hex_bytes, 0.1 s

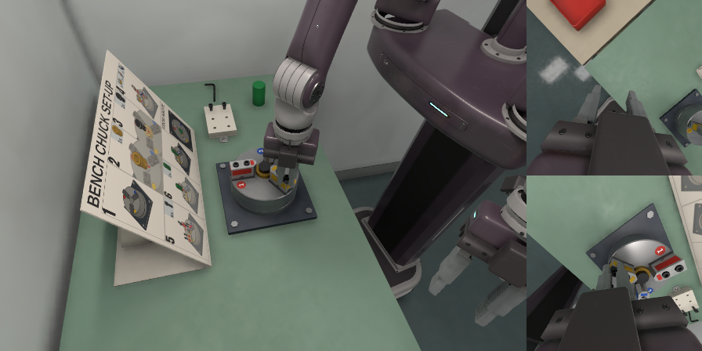R 66 497 406, 1 100 -1, -98 1 20, 12. L 267 395 131, -22 94 -27, -78 -1 63, 48. Base. Camera 624, 3 77 63, 100 -4 0

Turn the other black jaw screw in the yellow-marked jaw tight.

7F77EE8007FB80856CBA48008008008008008007DA800800800
